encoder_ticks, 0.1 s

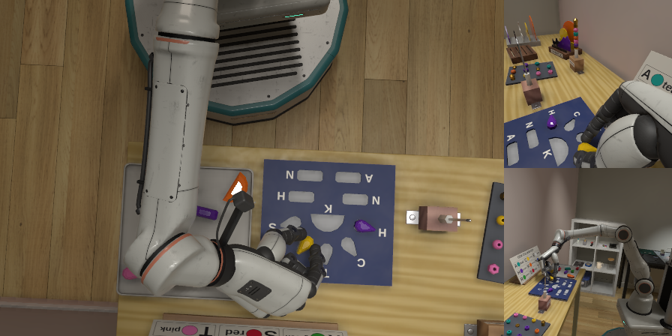R joints 16 24 82 23 90 -78, 652 36 51, -28 45 -85, 84 54 0, 5, tips 22 48 177, 22 84 178, 10 64 89, -15 61 79, -31 59 72. Torso joints 285. Base. Camera 579 -42 1011, -7 1 -100, 15 99 0
2235,2319,2976,2305,3068,1162,5,22,48,177,22,84,178,10,64,89,-15,61,79,-31,59,72,285,0,0,2048

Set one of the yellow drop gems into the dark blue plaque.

2237,2324,2974,2307,3076,1151,0,22,58,174,23,75,176,9,64,89,-15,61,79,-31,59,72,285,0,0,2048
